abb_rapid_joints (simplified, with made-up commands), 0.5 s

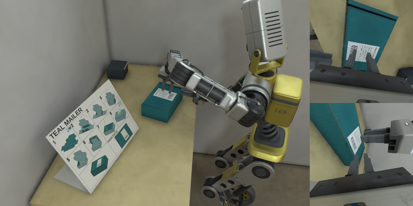R joints 26 0 -69 122 -52 -109 -39, 401 -15 122, 93 -23 -30, 31 0 95, 16. L joints 116 10 -116 85 -70 70 -21, 489 12 124, 15 0 -99, 99 3 15, 30. Torso joints 381. Base. Camera 24 1106 960, 35 -71 -62, -90 -44 0
T_ROB_R: MoveAbsJ [26.0,-0.1,-68.9,122.4,-51.6,-109.4,-39.4], v10, fine, tool0;
T_ROB_R: g_MoveTo 16.0;
T_ROB_L: MoveAbsJ [115.6,10.0,-116.0,84.6,-70.2,69.8,-21.3], v10, fine, tool0;
T_ROB_L: g_MoveTo 29.9;
Set_torso [380.6];
Set_base [0.0,0.0,0.0];

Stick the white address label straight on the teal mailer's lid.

T_ROB_L: MoveAbsJ [119.5,18.4,-114.9,87.5,-68.8,74.0,-26.8], v150, fine, tool0;
Set_base [0.1,0.0,0.0];
